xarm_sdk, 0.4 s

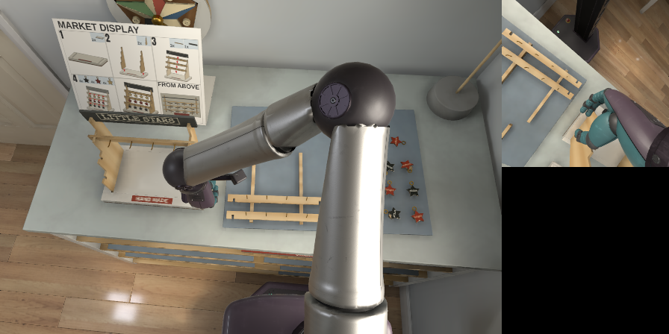R 424 265 152, 70 1 -72, -72 -2 -70, 33, tips 15 23 125, 23 71 126, 7 71 125, -10 40 66, -22 39 59. Base. Camera 124 109 988, 38 7 -92, 9 -100 -4
arm.set_servo_cartesian([424.0, 265.0, 151.5, -135.8, -0.2, -88.6])
arm.set_gripper_position(295)
arm.move_thumb(15.1, 22.7, 124.6)
arm.move_index(23.4, 70.9, 125.6)
arm.move_middle(6.9, 71.0, 125.1)
arm.move_ring(-10.1, 40.4, 66.3)
arm.move_little(-21.8, 39.4, 59.2)
base.move(0.0, 0.0, 0.0)

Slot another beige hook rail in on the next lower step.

arm.set_servo_cartesian([426.5, 171.2, 122.2, -160.9, -0.3, -87.8])
arm.move_thumb(15.1, 22.1, 124.6)
arm.move_ring(-10.2, 40.2, 66.2)
arm.move_little(-21.0, 38.9, 59.4)
base.move(0.0, 0.2, 0.0)
